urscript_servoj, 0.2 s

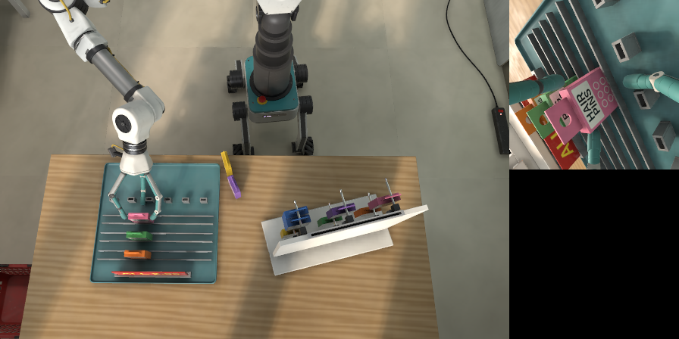R joints 92 82 -106 119 38 -53 -58, 648 -473 55, 64 -16 -75, -29 86 -43, 73, tips 0 -43 199, 37 21 199, -37 22 199. Torso joints 269. Base. Camera 890 -165 1139, -30 3 -95, 10 100 0
servoj([1.6094, 1.4344, -1.8426, 2.0843, 0.6670, -0.9300, -1.0142])
rq_move(148)
set_thumb([0.000, -0.043, 0.199])
set_index([0.037, 0.021, 0.199])
set_middle([-0.037, 0.022, 0.199])
set_torso([0.269])
set_base([0.000, 0.000, 0.0000])

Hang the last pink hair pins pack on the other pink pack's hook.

servoj([1.6087, 1.4337, -1.8428, 2.0831, 0.6656, -0.9291, -1.0130])
rq_move(150)
set_thumb([0.000, -0.042, 0.199])
set_index([0.036, 0.021, 0.199])
set_middle([-0.036, 0.021, 0.199])
set_base([0.000, 0.000, 0.0002])
